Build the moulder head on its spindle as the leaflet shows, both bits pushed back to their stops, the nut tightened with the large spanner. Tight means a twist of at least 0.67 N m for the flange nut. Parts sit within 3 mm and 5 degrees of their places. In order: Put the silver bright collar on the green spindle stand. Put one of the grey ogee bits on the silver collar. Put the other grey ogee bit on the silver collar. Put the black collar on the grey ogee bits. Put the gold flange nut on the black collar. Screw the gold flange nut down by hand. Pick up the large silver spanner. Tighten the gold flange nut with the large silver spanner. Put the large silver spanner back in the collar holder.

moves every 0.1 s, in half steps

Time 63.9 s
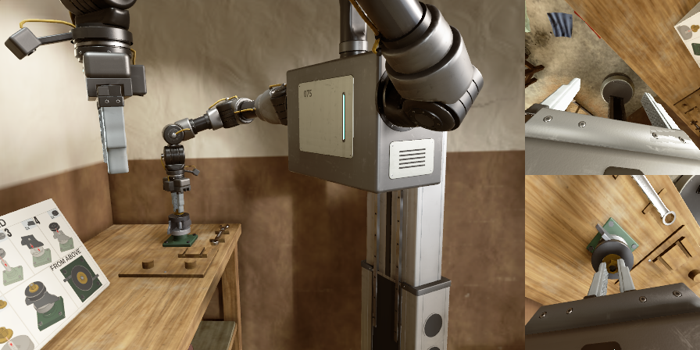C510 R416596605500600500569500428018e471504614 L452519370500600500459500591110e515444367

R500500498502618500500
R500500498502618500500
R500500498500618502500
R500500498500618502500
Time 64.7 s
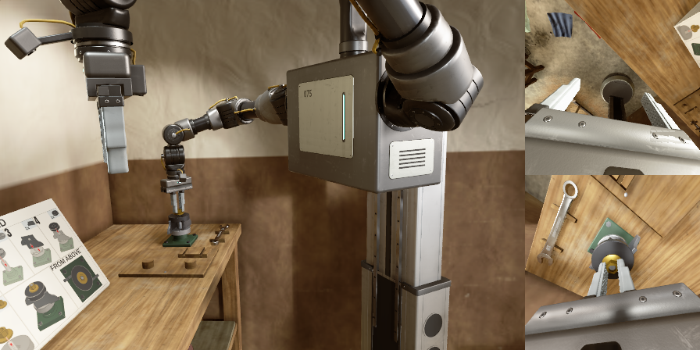C510 R416596605500600500422500437018e471504614 L452519370500600500459500591110e515444367

hold
R500500498500504500500
hold
R500500498500492500510
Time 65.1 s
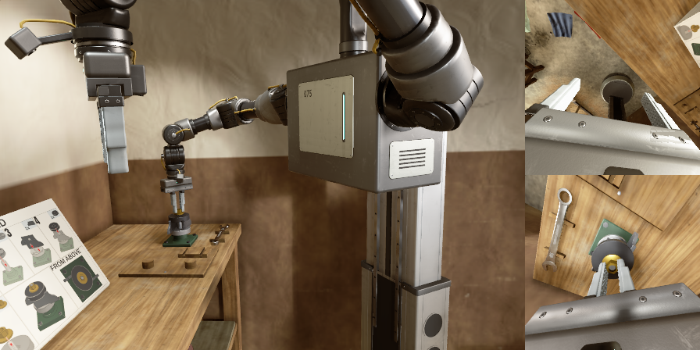C510 R416596605500600500419500441018e471504614 L452519370500600500459500591110e515444367

R500500498500450500500
R502500498500404500500
R502500500500380500500
R500500502500376500500
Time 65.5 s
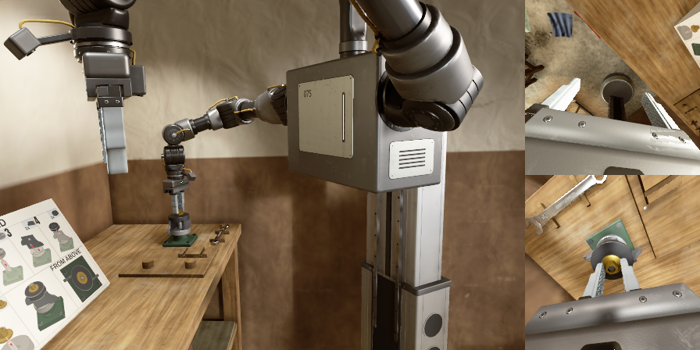C510 R416596605500600500474500403028e471504614 L452519370500600500459500591110e515444367

R500500502500376500500
R500500500500376500500
R500500500500376500500
R500500500500376500500
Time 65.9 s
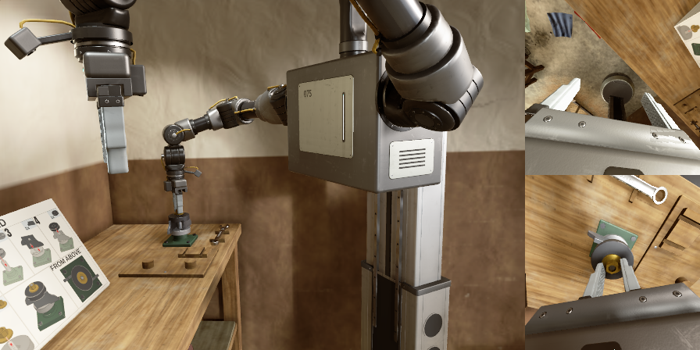C510 R416596605500600500550500413028e471504614 L452519370500600500459500591110e515444367

R502500500500376500500
R502498500500376500500
R500498500500376500500
R500500500500378500500
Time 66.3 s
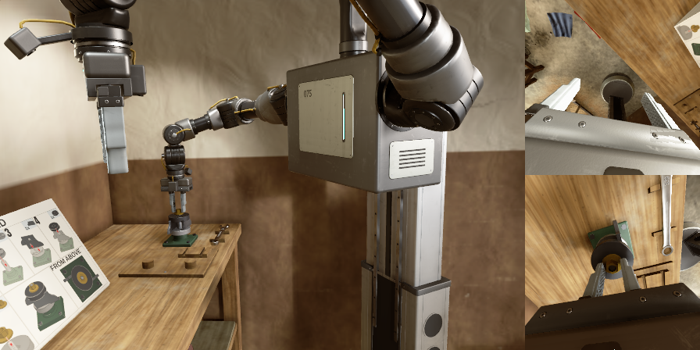C510 R416596605500600500599500485028e472504614 L452519370500600500459500591110e515444367

R500500500500378500500
R500500500500376500500
R500500500500376500500
R500500500500376500500
